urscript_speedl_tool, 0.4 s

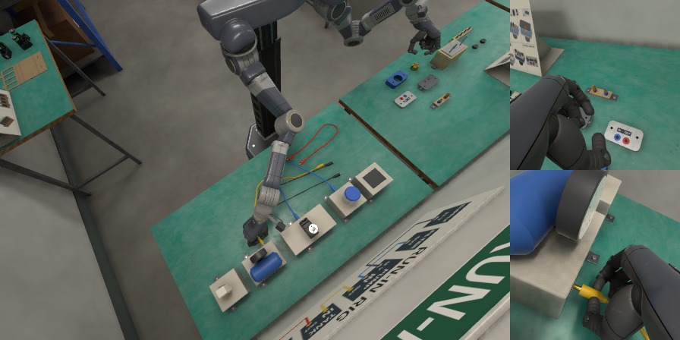R -88 969 86, 18 95 -26, -82 0 -57, 1, tips 17 34 106, 18 56 108, 7 45 63, -10 43 56, -22 42 51. L 604 774 803, -8 93 -36, -98 0 20, 14, tips 17 -26 107, 17 -67 108, 6 -43 74, -10 -40 66, -22 -39 59. Base. Camera 1004, -10 92 38, 99 11 0

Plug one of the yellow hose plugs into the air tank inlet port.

speedl(in_tool([0.016, -0.002, 0.005, -0.02, 0.01, 0.07]), a=5) # right
rq_move(255) # right
set_thumb([0.003, 0.031, -0.023]) # right
set_index([0.007, -0.024, -0.029]) # right
set_middle([0.000, 0.000, 0.000]) # right
set_ring([0.000, 0.000, 0.000]) # right
set_little([0.000, 0.000, 0.000]) # right
speedl(in_tool([0.000, 0.000, 0.000, 0.00, 0.00, 0.00]), a=5) # left
rq_move(218) # left
set_thumb([0.000, 0.000, 0.000]) # left
set_index([0.000, 0.000, 0.000]) # left
set_middle([0.000, 0.000, 0.000]) # left
set_ring([0.000, 0.000, 0.000]) # left
set_little([0.000, 0.000, 0.000]) # left
set_base([0.000, 0.000, 0.000])
